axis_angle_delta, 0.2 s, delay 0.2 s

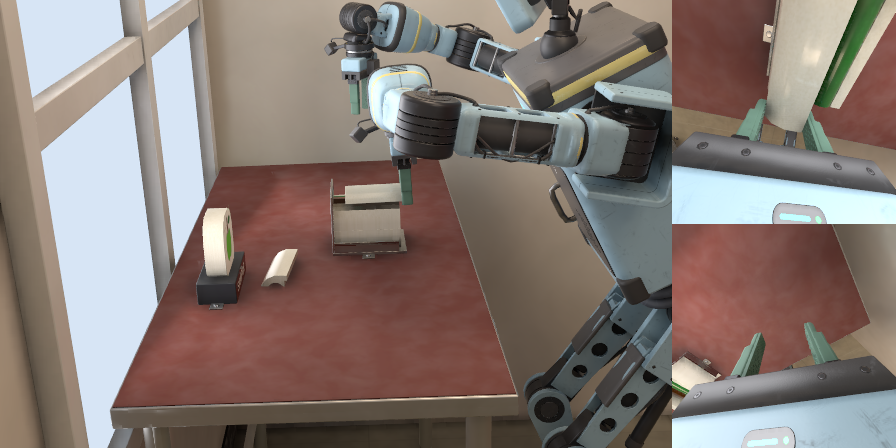R 479 -444 1065, 1 1 -100, -41 -91 -1, 56. L 402 11 991, -6 3 -100, -2 -100 -3, 49. Base. Camera 504 1706 1556, 2 -94 -34, -100 -1 -5

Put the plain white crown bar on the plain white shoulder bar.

right position: -0.1 0.0 0.0
left position: -0.1 -0.3 -1.3; rotation: -0.13 -0.99 0.10 0.3; gripper: 3.9
